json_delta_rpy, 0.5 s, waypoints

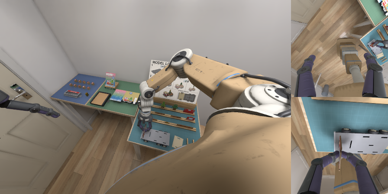R 302 -201 934, -19 19 -96, -76 -65 2, 0, tips 0 -6 145, 0 8 146. L 376 162 1306, 0 0 -100, 0 -100 0, 126, tips 0 75 146, 0 -74 147. Base. Head -36 48. Camera 80 -47 1567, 54 -39 -75, -59 -81 0

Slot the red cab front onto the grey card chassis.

{"right": {"position": {"x": -0.6, "y": 0.0, "z": -9.4}, "thumb": {"thumb_x": 0.0, "thumb_y": 11.8, "thumb_z": -5.7}, "index": {"index_x": 0.0, "index_y": -17.6, "index_z": -9.0}}, "left": {"position": {"x": -0.1, "y": -0.2, "z": 0.0}, "rotation": {"roll": 0.0, "pitch": -0.1, "yaw": 0.0}}, "base": {"forward": 0.2, "left": 0.1, "turn_left": 0.0}, "head": {"pan": 0.1, "tilt": 0.0}}
